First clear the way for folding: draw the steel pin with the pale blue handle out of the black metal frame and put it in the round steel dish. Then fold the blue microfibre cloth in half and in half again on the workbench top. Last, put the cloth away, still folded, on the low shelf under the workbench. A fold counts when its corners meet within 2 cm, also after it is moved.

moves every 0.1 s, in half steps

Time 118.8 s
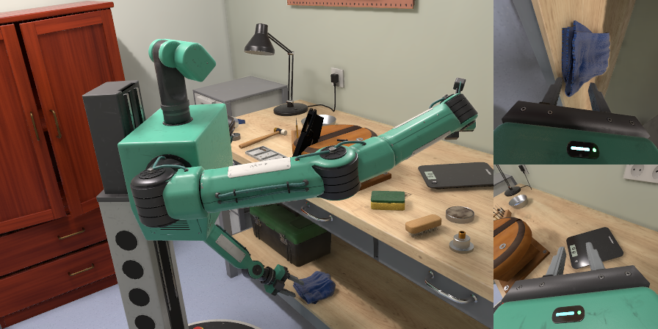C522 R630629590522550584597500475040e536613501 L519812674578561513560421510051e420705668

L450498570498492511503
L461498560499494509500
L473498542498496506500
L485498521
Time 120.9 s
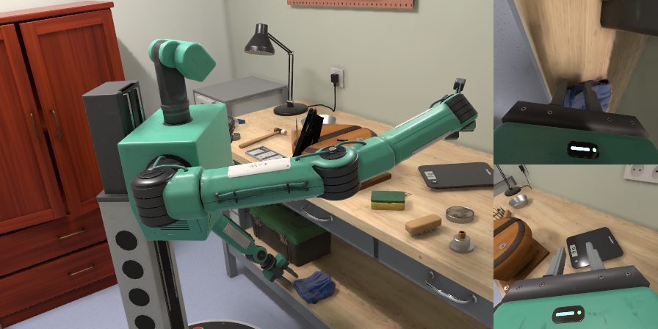C522 R630629590522550584597500475040e536613501 L517820698565574514573433516031e428703680

hold
L498498499500500500496
L501498498
L505500496
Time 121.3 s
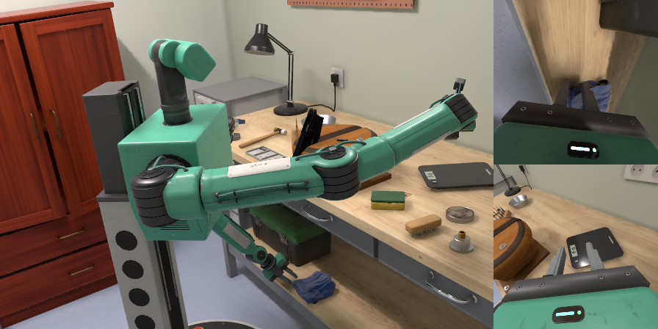C522 R630629590522550584597500475040e536613501 L517819699565574514573433516023e428703680

L512500494
L518500498
L522498503500500500496
L519498504
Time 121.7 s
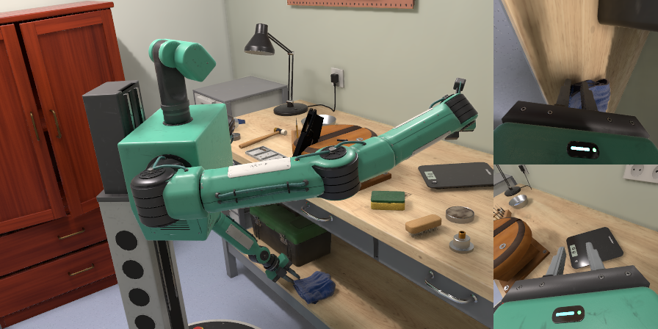C522 R630629590522550584597500475040e536613501 L521820698565574514573433516019e430705678

L511500502500500500496
L503502499
L498502499500500500496
L496502499
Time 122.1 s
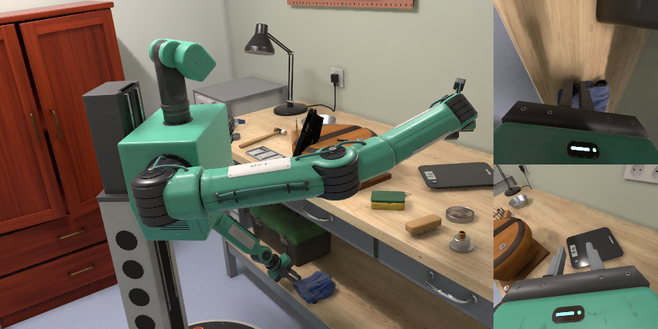C522 R630629591522550584597500475040e536613501 L522821699565574514573433516012e432705678

L496502499500500500497
hold
L498498499500500500497
hold
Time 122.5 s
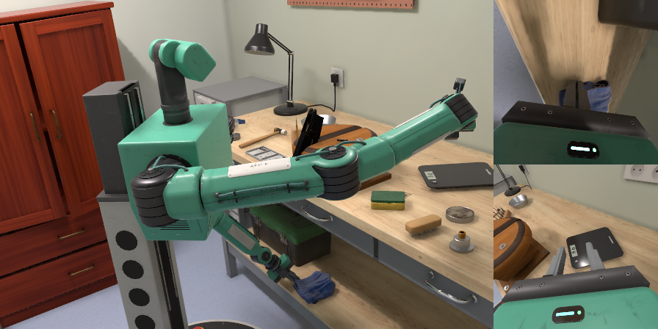C522 R630629590522550584597500475040e536613501 L521821699565575514573433516003e432705679

hold
hold
L498498499501500498497
hold
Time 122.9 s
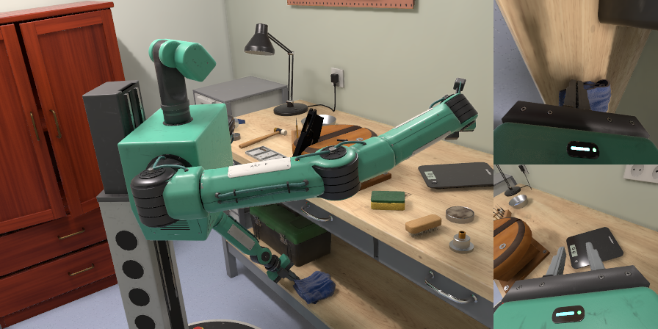C522 R630629590522550584597500475040e536613501 L521821698566574514572433515002e432705679

hold
L500498500500500500506
hold
L494496498
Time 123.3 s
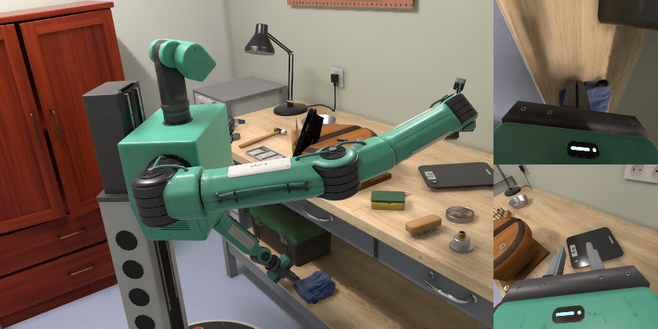C522 R630629590522550584597500475040e536613501 L521821698566574514572433515002e432705679

L489492498
L485490494
L482490490
L482492490
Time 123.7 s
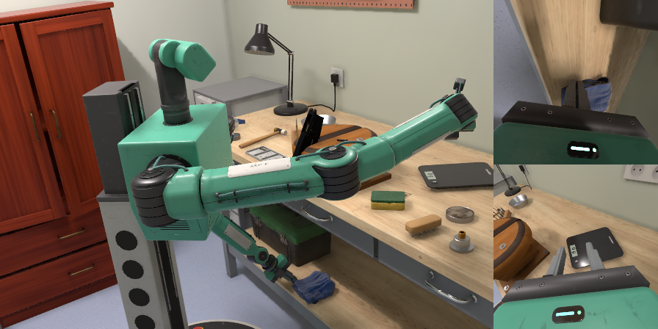C522 R630629591522550584597500475040e536613501 L518820697566574514573433515002e428704677

L491492492
L496496495
hold
L498498499
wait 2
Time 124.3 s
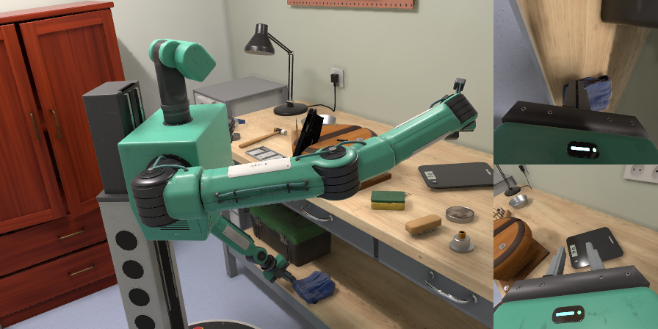C522 R630629590522550584597500475040e536613501 L517819696566574514572433516002e426704676

L497496498
L491494496
L487494494
L487494494500500500510
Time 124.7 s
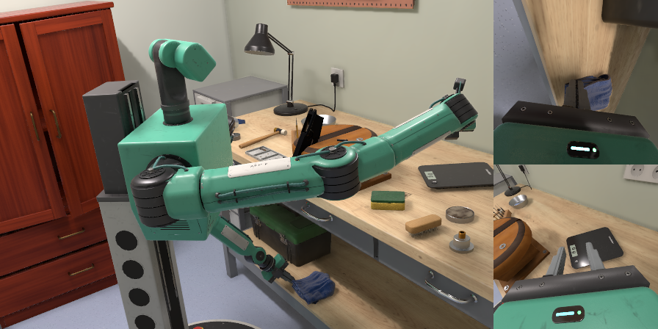C522 R630629591522550584597500475040e536613501 L515818695566574514573433516002e424704675

L491494496500500500507
L492494497500500500507
L494494498
L495490497500500500526
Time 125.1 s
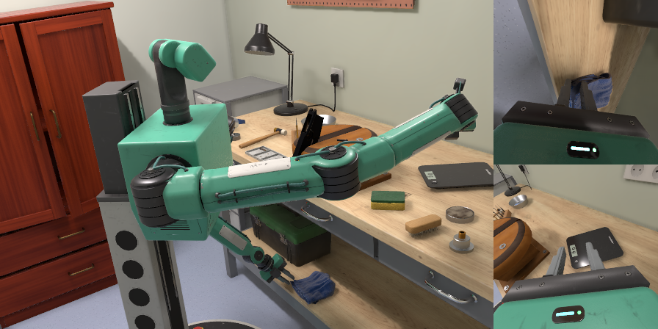C522 R630629590522550584597500475040e536613501 L514818695565574514573433516018e422704673

L491480489
L485472480500500500515e461504447
L484470477e462504440
L488476479e471504446
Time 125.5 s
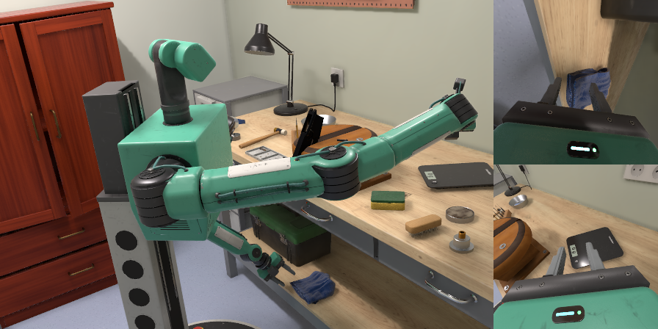C522 R630629590522550584597500475040e536613501 L511813691565575514573433516055e415704664

L494486488e485504468
L498494496e498502489
hold
hold
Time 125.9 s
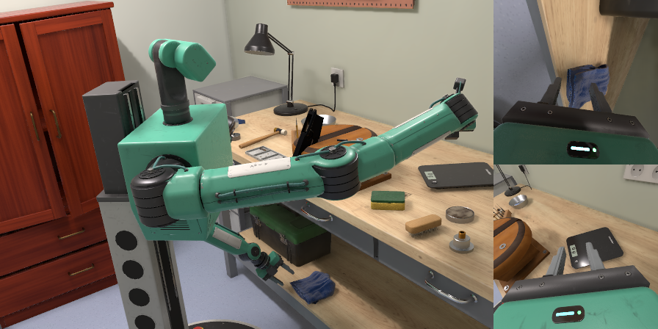C522 R630629591522550584597500475040e536613501 L511811690565575514573433516055e413705660

L504494498501504503497
L509488497501508506500
L518484495505516511497
L525484495508522513500
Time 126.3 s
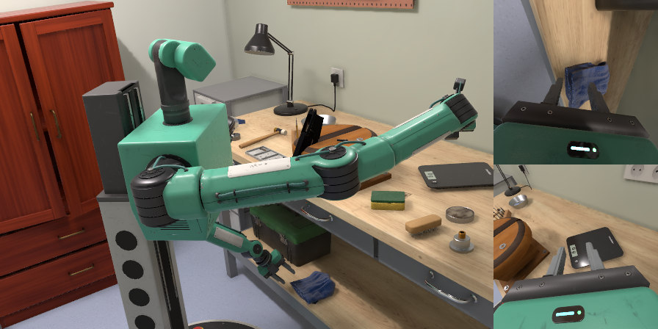C522 R630629590522550584597500475040e536613501 L513809689563577511577436509049e414706657

L529492496510524514500
L533498498511526515496e530514509
L537502496511528515500e536514518
L536504498511528512496e536510525
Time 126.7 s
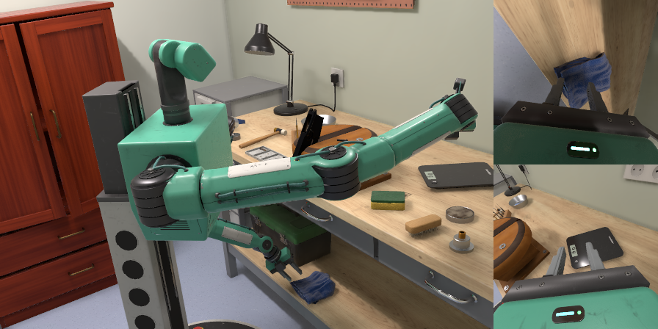C522 R630629591522550584597500475040e536613501 L520809689555583506583445489045e419708659

L536504498511530512500e540508527
L534506497511528512500e541508528
L529512496511522512500
L520520499508516513500
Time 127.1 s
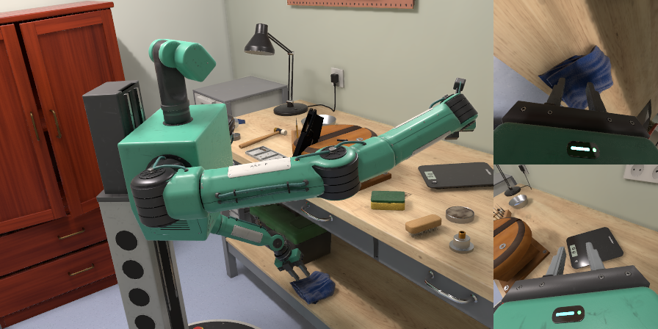C522 R630629591522550584597500475040e536613501 L527811688548587503583455468041e428710664

L511524498505508511500
L504528501504502508500
L498526499503500507500
L499520497
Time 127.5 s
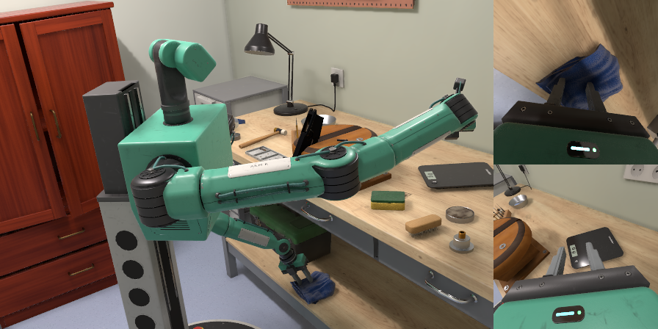C522 R630629590522550584597500475040e536613501 L529817688542591504585462464041e434712664

L498512499
L498508499502500501500
L498506499502500501497
L498506499
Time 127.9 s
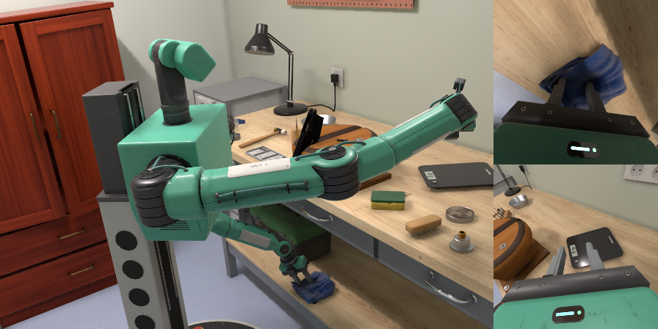C522 R630629590522550584597500475040e536613501 L529819688541591505585463463038e435713664

hold
hold
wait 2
L504504498499498502510
L508504496501498506521
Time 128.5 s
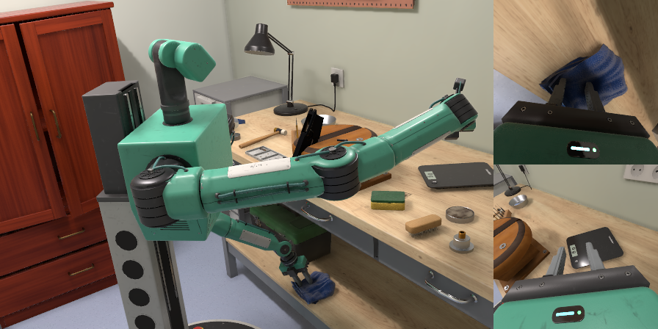C522 R630629590522550584597500475040e536613501 L529819688540591505586464464039e436713664

L512502494502500508500
L503508495503500509512
L507506493503498509500e522512481
L506508495503498509511e524512480
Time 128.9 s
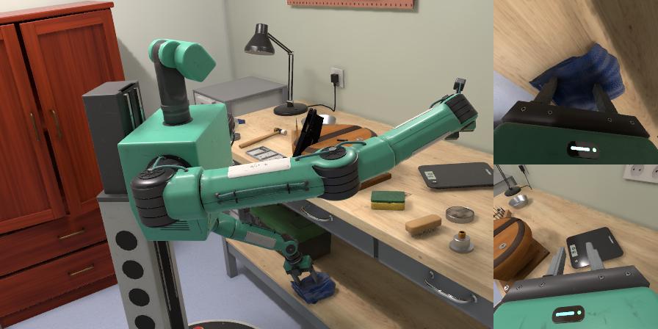C522 R630629590522550584597500475040e536613501 L532818687534594507588471463070e439715661

R498498499 L510506492502498508500
L507506493502498508511
L510506492501498506500
L510506492501500506511
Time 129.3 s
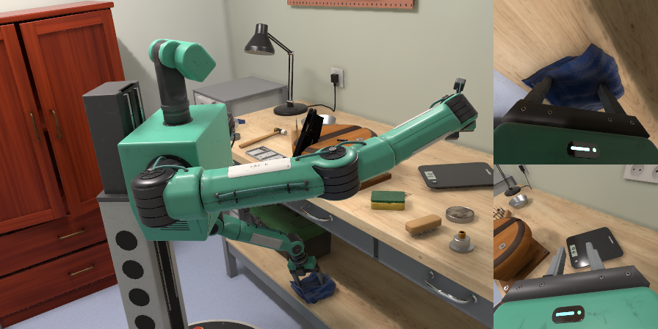C522 R630629590522550584597500475040e536613502 L534818687527596510591479463091e444716659

L513504492501500503500
L509506494501498503508
L510504492501498503500
L509504494501498503500
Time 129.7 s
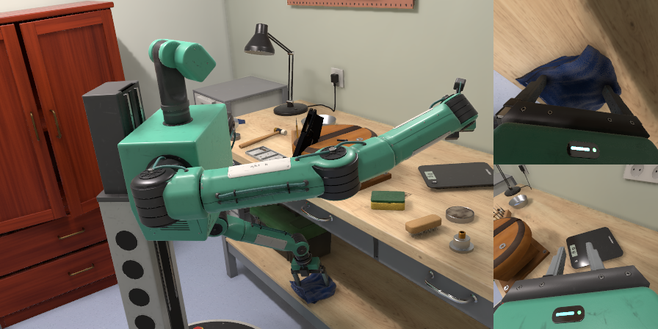C522 R630629590522550584597500475040e536613502 L536819686522597512591483463110e447717658

hold
L503502495
hold
hold
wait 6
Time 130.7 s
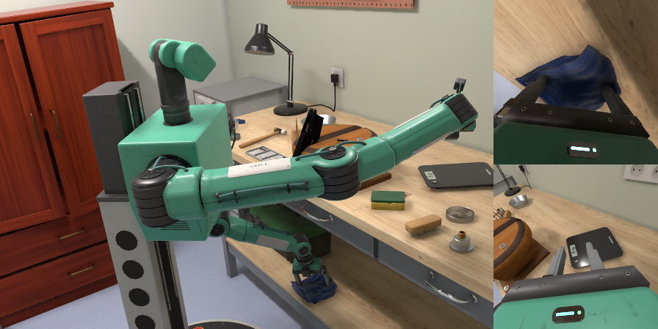C522 R630629590522550584597500475040e536613501 L537819685521597512592485464110e449717658

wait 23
L506502499498500499500
L512504501
L520504502
L522502503500500500500
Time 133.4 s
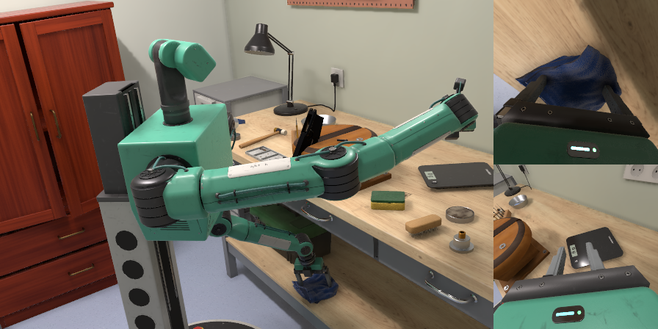C522 R630629590522550584597500475040e536613501 L539819685520597512592485464110e451717658

L519500504499500497500
L513496502497500491500
L504488501494502484500
L500478500493502478500e464494502
